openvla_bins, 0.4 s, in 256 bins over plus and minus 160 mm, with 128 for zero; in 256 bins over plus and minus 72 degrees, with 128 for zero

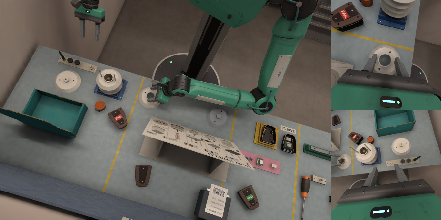R -328 -321 951, -21 79 58, -97 -26 -1, 51. L -68 -76 1064, -64 12 76, 21 -92 33, 54. Base. Camera 1030, 11 -32 -94

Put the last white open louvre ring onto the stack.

128 128 128 128 128 128 117 125 130 136 128 128 128 124 128 128 128
